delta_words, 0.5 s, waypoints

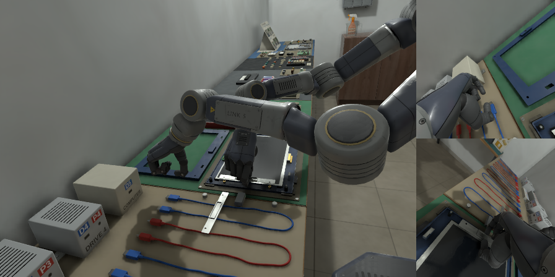R 63 429 623, -4 100 2, -34 0 -94, 4, tips 17 32 107, 18 60 108, 6 43 69, -10 41 62, -22 40 56. L -137 389 613, -1 100 0, 94 0 -34, 11, tips 17 -29 106, 17 -66 108, 7 -44 74, -10 -40 66, -22 -39 60. Base. Camera 444, -4 42 90, 100 10 0

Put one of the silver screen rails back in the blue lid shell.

R down 7 near 1 cw 1 close 4t500503498i500495498m500500500r500499501l500500500 L right 0 open 1t500500500i500500500m500500500r500500500l500500500 B500500500
